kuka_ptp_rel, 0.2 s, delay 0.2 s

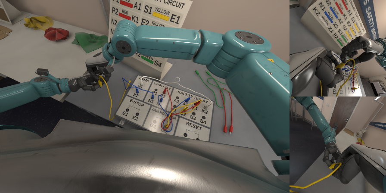R joints 89 -5 -88 88 81 -47 26, 338 232 1016, -25 17 -95, 30 95 9, 0, tips 17 36 106, 19 53 108, 7 43 66. L joints -29 77 1 117 162 -41 -5, 325 224 995, -26 -97 1, -89 24 38, 1, tips 18 -34 106, 19 -57 107, 7 -45 63. Torso joints 320. Base. Camera 125 9 1355, 44 6 -90, 14 -99 0

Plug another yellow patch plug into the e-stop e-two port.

R: GRIP(0.3)
R: SET_middle({middle_x 0.0, middle_y 1.0, middle_z -1.4})
L: GRIP(3.6)
L: SET_thumb({thumb_x -0.5, thumb_y 3.2, thumb_z 0.3})
L: SET_index({index_x -0.2, index_y -2.1, index_z 0.1})
